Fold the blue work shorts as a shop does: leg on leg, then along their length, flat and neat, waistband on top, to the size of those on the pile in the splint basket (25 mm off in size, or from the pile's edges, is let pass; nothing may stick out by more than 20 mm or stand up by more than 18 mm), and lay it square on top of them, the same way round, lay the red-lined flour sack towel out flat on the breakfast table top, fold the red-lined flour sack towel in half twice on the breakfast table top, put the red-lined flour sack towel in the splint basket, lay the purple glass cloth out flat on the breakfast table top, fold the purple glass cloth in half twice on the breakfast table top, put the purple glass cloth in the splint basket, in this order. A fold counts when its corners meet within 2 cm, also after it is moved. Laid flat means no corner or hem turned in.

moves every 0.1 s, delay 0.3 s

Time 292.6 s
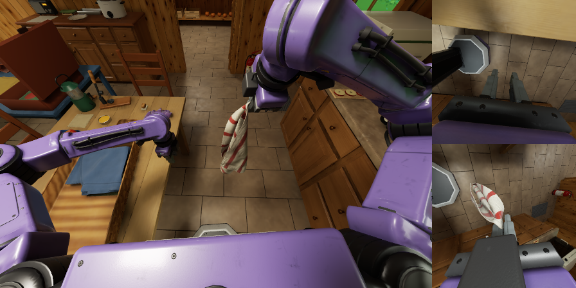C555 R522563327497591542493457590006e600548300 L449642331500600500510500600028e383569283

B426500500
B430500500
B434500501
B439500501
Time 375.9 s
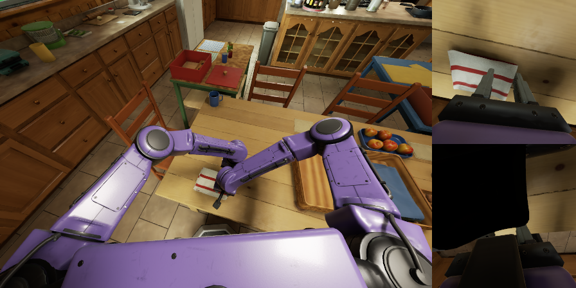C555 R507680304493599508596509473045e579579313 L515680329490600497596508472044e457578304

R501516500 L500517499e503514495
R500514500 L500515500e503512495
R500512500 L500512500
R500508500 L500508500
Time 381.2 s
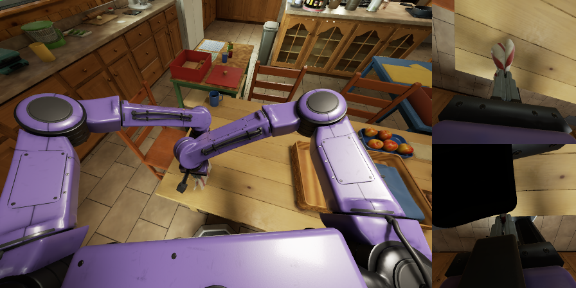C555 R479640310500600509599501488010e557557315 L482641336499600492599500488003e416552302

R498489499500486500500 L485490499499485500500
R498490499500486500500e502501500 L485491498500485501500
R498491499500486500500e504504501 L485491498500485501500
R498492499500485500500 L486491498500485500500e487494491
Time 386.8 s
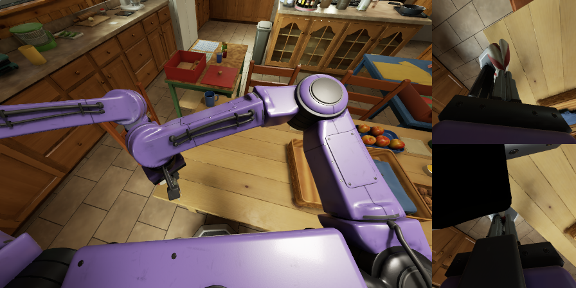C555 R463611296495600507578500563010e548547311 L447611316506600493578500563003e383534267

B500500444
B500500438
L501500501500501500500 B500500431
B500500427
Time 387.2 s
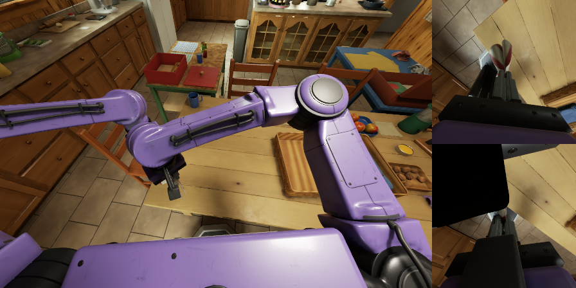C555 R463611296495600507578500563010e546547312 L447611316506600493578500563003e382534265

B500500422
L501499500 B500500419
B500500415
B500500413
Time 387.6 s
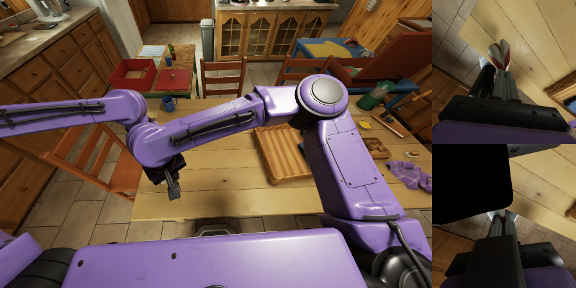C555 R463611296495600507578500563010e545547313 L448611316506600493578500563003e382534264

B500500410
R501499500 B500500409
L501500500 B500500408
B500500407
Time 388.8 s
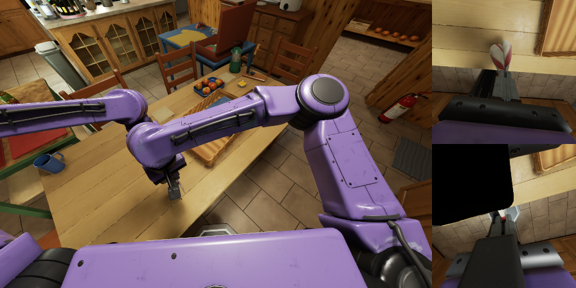C555 R464611296495600507578500563010e545547313 L448611316506600493578500563003e382534264

B500500432
L499499499 B500500437
B500500442
B500500449
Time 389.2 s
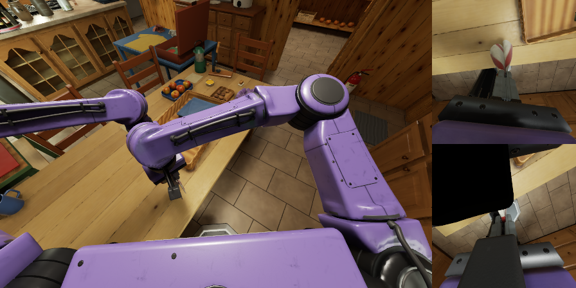C555 R464611296495600507578500563010e548547311 L448611316506600493578500563003e383534267

R499500499 B500500455
B500500462
L499500500 B500500469
B500500477
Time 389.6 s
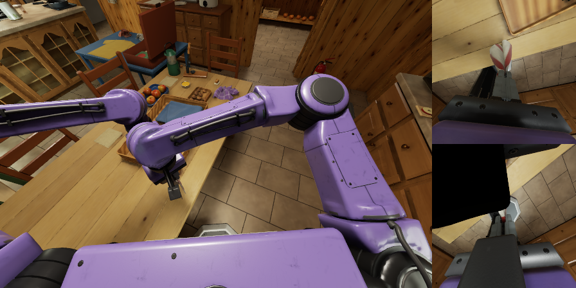C555 R464611296495600507578500563010e546547312 L448611316506600493578500563003e382534265

B500500485
L499500499 B500500492
B505500497
B517500500
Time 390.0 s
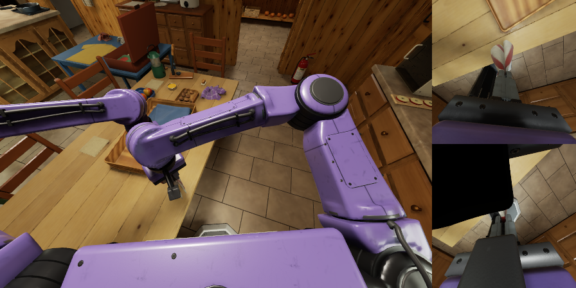C555 R463611296495600507578500563010e547547312 L447611316506600493578500563003e382534266

B533500500
B547500500
B557500500
B560500500
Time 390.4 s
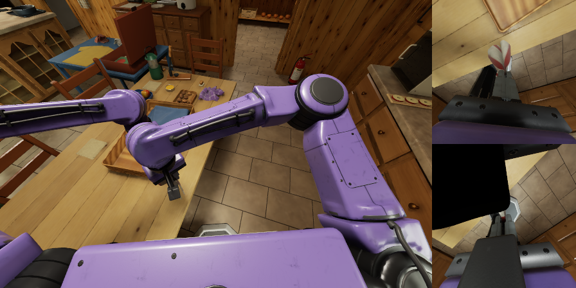C555 R463611297495600508578499563010e548547312 L447611316506600494578499563003e383534268

R500500501 L499501502500500501500 B557500500
B547500500
L500498495 B533500500
L501498495501500500500 B516500501
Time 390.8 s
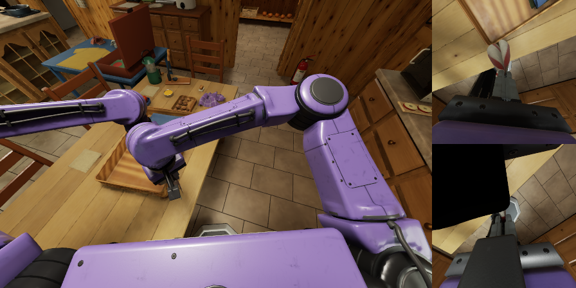C555 R463611296495600507578500563010e548547307 L447611315506600493578500563003e383534263

B505500506
B501500516
B504500531
R499500500 L498500500 B507500545
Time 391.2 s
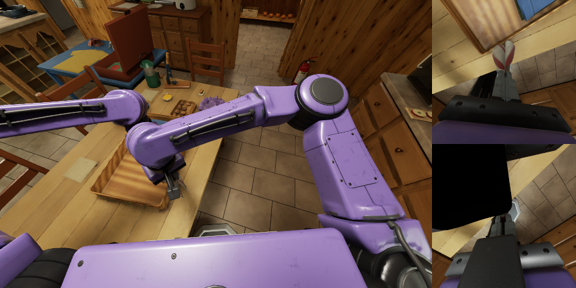C556 R463611295495600506578500563010e548547310 L447612315505600493578500563003e383533265

R498501503 L497501503 B509500557
B511501566
R498500499 B512501573
B513501579
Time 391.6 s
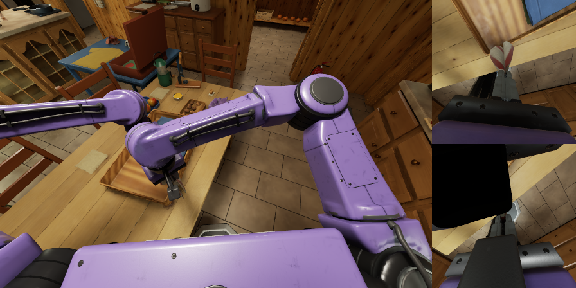C555 R463611296494600507578500563010e549547310 L447611316505600494578500563003e383534269

B513501582
B513501583
L499500500 B513501581
B512501577
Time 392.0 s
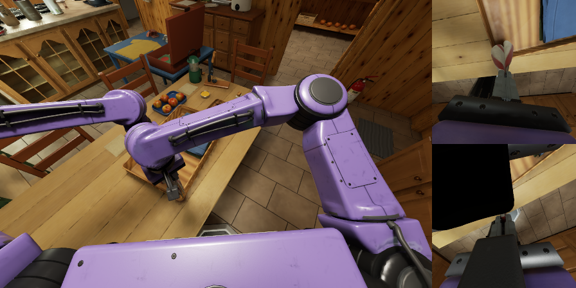C555 R463611296495600507578500563010e550547309 L447611316506600493578500563003e384534270

B512501571
B510501562
L501499500 B508501551
R502500500 L502500501 B506500539
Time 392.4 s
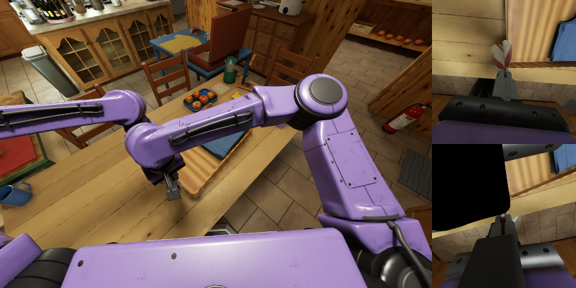C555 R463611296495600507578500563010e549547309 L447611315506600493578500563003e384534268

B504500525
B502500512
R502500500 L502499501
hold
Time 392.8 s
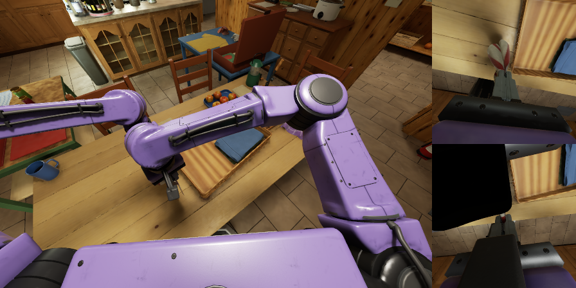C555 R463611296495600507578500563010e548547311 L447611316506600493578500563003e383534267

hold
L500500500
hold
hold
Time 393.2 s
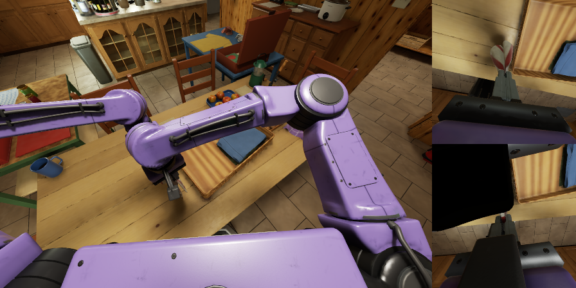C555 R463611296495600507578500563010e547547311 L447611316505600493578500563003e383534267

hold
hold
hold
hold
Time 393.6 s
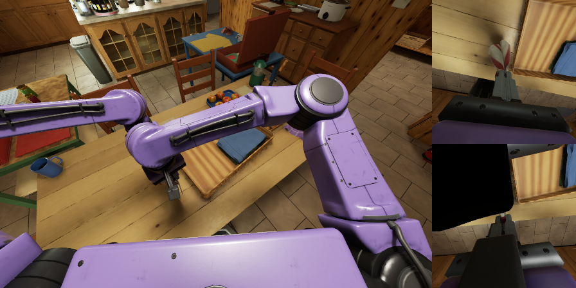C555 R463611296495600507578500563010e547547311 L447611316506600493578500563003e383534267

hold
hold
hold
hold
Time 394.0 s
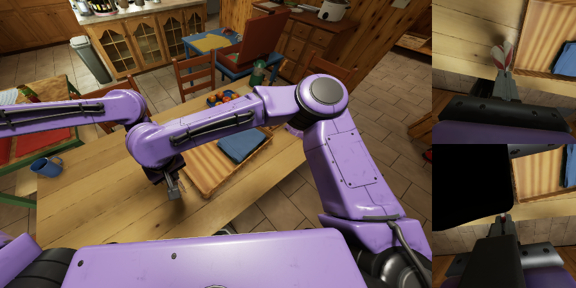C555 R463611296495600507578500563010e547547311 L447611316506600493578500563003e383534267

hold
hold
R500503500 L500502500
R500509500e500509500 L500509500e500509500
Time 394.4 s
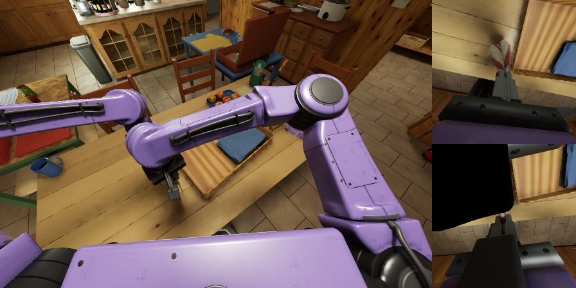C555 R463611296495600507578500563010e547547311 L447611316506600493578500563003e383534267

R500518500e500518500 L500518500e500518500
R500526500e500526500 L500527500e500526500
R500532500e500529501 L500532500e500528502
R500529500e500527500 L500529500e500526501
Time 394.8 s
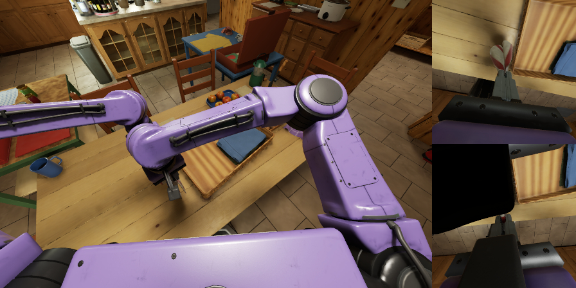C555 R463612296495600507578500563010e547546311 L447612316505600493578500563003e383533267

R501528500e500526500 L500527500e500526501
R501525500e501525500 L500524500e500525500
R501524499e501524500 L501523500e500525500
R500524499e500525500 L501524500e500525500
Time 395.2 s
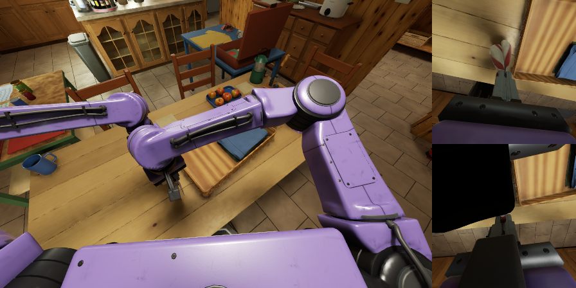C555 R463613296495600507578500563010e547547311 L447613316506600493578500563003e383533267

R500523500e500524500 L500523501e500525499
R500520500e500523499 L500520500e500524498
R500512500e501516499 L500512500e500517498
Le500508498
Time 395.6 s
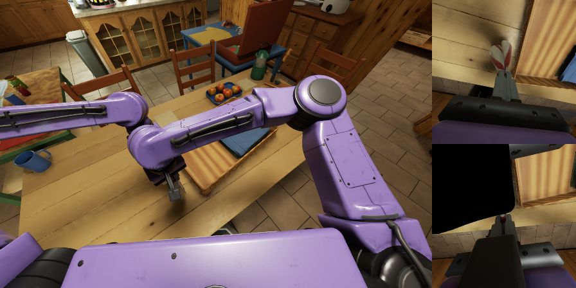C555 R463613296495600507578500563010e547547312 L447613316505600493578500563003e383533268

hold
hold
hold
hold
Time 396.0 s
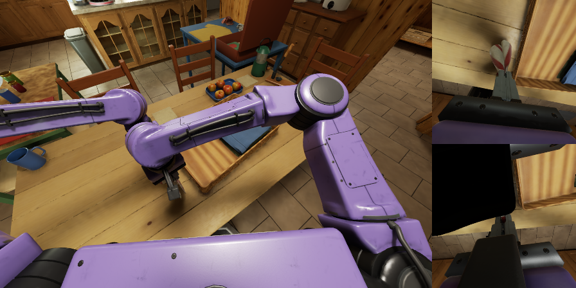C555 R463611296495600507578500563010e547547311 L447611316506600493578500563003e383533267

hold
R504503503 L503503504
R508507507499499501500 L506507508499499501500
R514511513499499502500 L512512513499499502500
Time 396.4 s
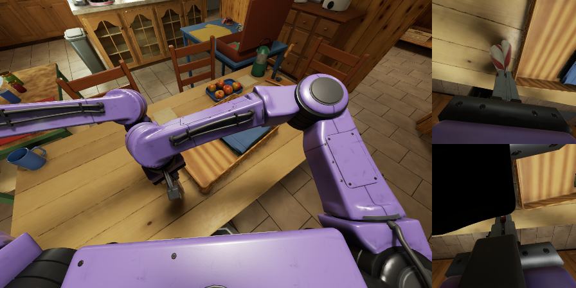C555 R463611296495600507578500563010e547547311 L447611316506600493578500563003e383533267

R518514517498499502500 L516514516498499502500
R521514518498499502500 L519514518498500503500
R521513518497500503500e529518506 L520512518
R521511517497500503500e532519505 L520511518498501503500
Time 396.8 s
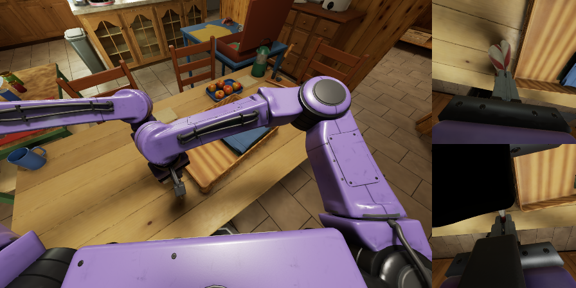C555 R466614299493600506577501564010e551549312 L450614319504600492578502563003e386533271

R521510517497501503500 L521510518498501503500
R522509516497501503500 L522509518498502504500
R521508517497501504500 L522508519498502504500
R521508516497501504500 L522508518498502504500
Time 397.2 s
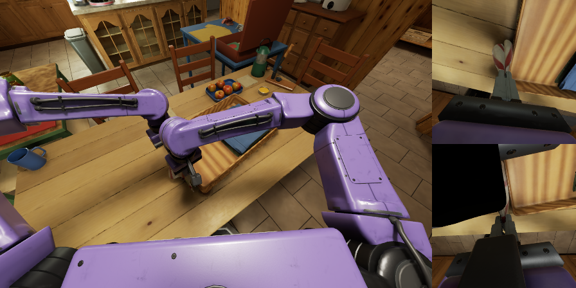C555 R473618305490599503577506564010e560555315 L457618325501599489578506563003e395532280

R521509516497501503500e529515497 L522508518498502503500
R521510516497501503500e528515496 L522510518498501503500
R521512517497501503500e527516495 L521511517498501503500
R520512517e524516495 L521513517498501504500
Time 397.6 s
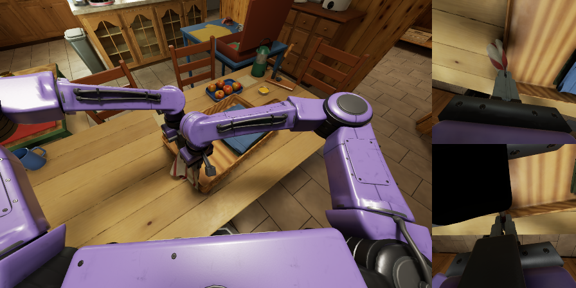C555 R480621311485599499577512562010e571559314 L464621331496599486579512560003e406533289

R521514516498501502500e523517494 L521513517499501504500
R520514516498500502500e520515494 L521514517499501503500
R520516515497500503500 L520515517499501503500
R519516516497500503500 L519516516499501503500
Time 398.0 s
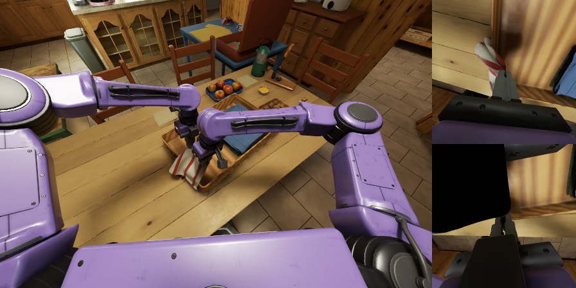C555 R487625317482598496577517561010e580565313 L472625337491598483579517559003e417537296

R519518515497501503500 L518518516499501503500
R518519515497501502500 L518519515499501503500
R518519514498501502500 L518520515499501503500
R516521513498500501500e513514493 L517521514
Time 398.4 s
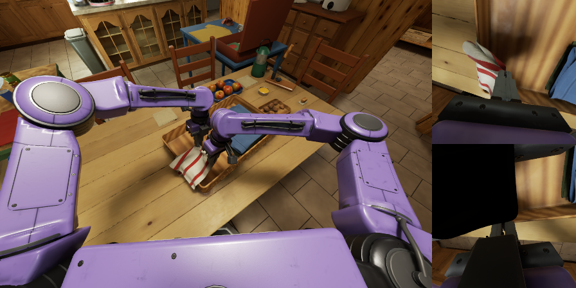C555 R494631323478597493577521560010e588571311 L479631343487597481579521557003e428543302

R516522513499500501500e511517493 L516522513500501502500
R515524512499500501500 L515523512500501502500
R514523511499501501500 L514524512
R513524510499501501500 L513525511500501502500
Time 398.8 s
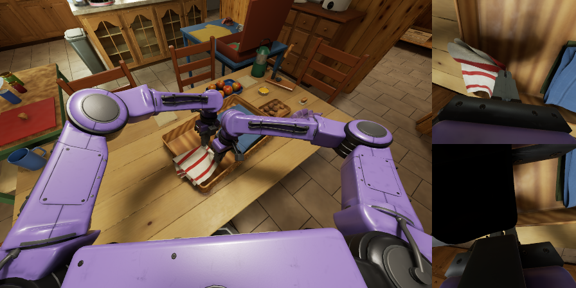C555 R500638328476597490577525559010e593575308 L485638348484597479579525556003e438550305

R513525510 L513525511
R512526510500501500500 L513526511501501500500
R512527510501501498500 L513526511502501499500
R512527510501502497500e499512498 L513527511503501497500
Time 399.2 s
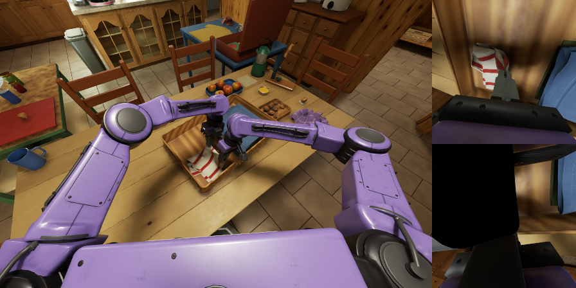C555 R505646332475596489577527558010e595580306 L490646352482596479579527555003e447560306

R511526509502502495500e498511499 L512526510504501497500
R509521507 L510522508503501497500
R506516505502501497500 L507516505503501498500
R504508503 L504508503
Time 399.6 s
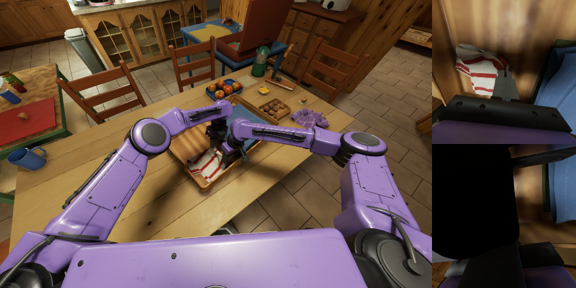C555 R509656336476597490578525557010e596583305 L495656356483597481580525555003e455571305

L501503501501500499500
L500501500
hold
L500500500
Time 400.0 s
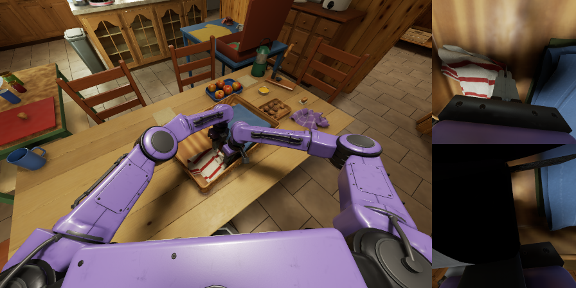C555 R511661337479598492580521557010e595585305 L497661358485598484581521555003e459577304

L500500500500500500525
hold
hold
hold
hold
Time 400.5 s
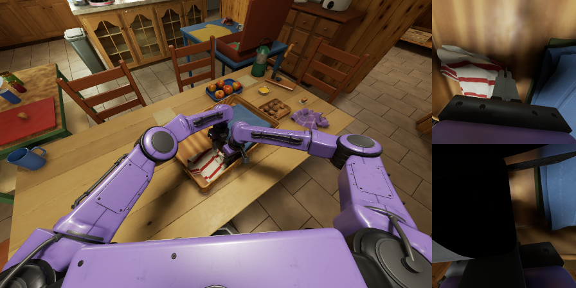C555 R512661337480598492580521557010e595585305 L497661358486598484581521555015e459577304

hold
L500498500
R499496499 L500490500
R498491499 L499479501
R497483498500500499500 L497467502501499500500
R496478497 L495459503501497500500
R495476495500501497500e498489503 L490456502503492499500e475463505
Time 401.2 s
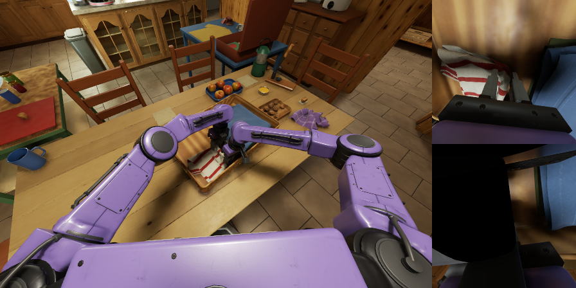C555 R512660337480598492580521557010e595585305 L497660358486598484581521555028e458576304

R494476494499502497500 L483457500504488499500
R492477493499502496500 L476461497505486498500
R491477494499502496500 L470464495506486498500
R491477493499502496500 L467467492505485498500
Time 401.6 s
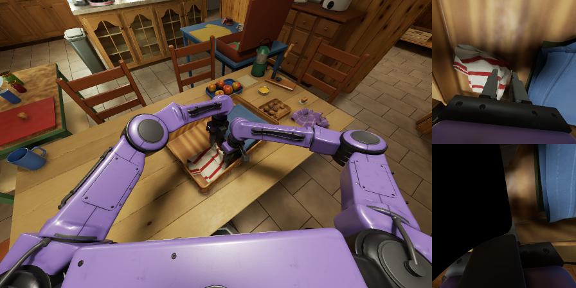C555 R511655337480598492580520557010e595581306 L496649359486598485580520557028e454566305

R491476493499502496500 L466469490505485498500
R492473494499504496500e493483505 L467470489505485497500
R492471495500507497500e494483504 L468471488506484495500
R492469497502511498500e497482502 L469472487506484493500
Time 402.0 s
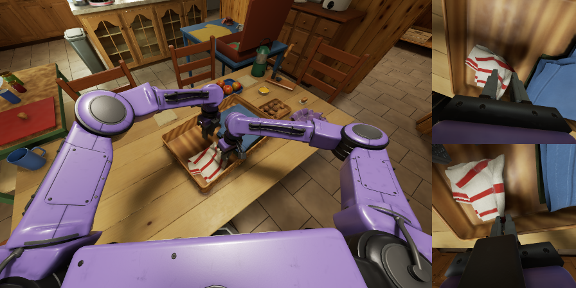C555 R508646334485599492583517554010e593577308 L486634358491599491568513572028e439550304

R492467497504514499500e499480501 L470473485506484490500e450472474
R491465497504516500500 L470473483506484489500e447477470
R492464498505517501500 L470474481506484488500
R492463499504517501500 L470475481506484488500
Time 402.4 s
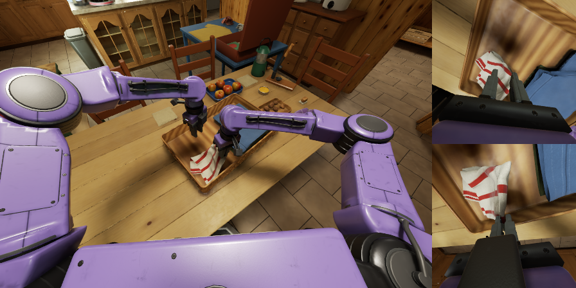C555 R505636332488599493587513547010e590570309 L475624354498600497554504584028e424536298

R493462499505517500500 L471476482506485488500
R493462499504517500500e495473498 L473479484506485488500
R494461500505517500500e496475497 L475481486506485488500
R495462502504517501500 L478486489507484488500
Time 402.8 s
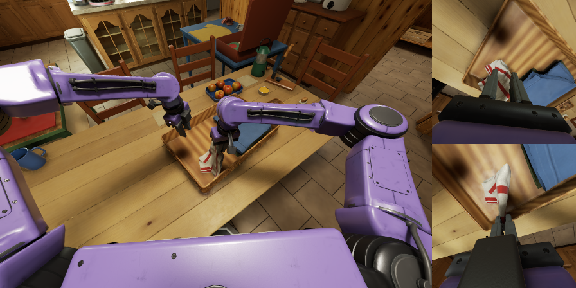C555 R502625332487599500594512532010e590562309 L466616348510599505539492592028e406529286

R496463503505516501500 L482489492506485488500
R497464504505517501500 L487493494503487486500
R498464504505517502500 L490495497500490484500
R499464506505517503500e499478492 L491497498498492482500
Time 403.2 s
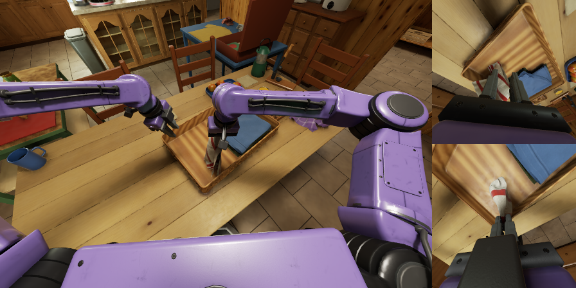C555 R500610332488599509599511510010e589553308 L456608342524595518516478596028e391528272

R500465507505517504500e500480491 L492497499498493481500
R500465508505517503500e499480491 L492497499497494480500
R501465509505518503500e497478490 L493496499497494480500
R501464510505517503500e496479490 L493496500497494480500
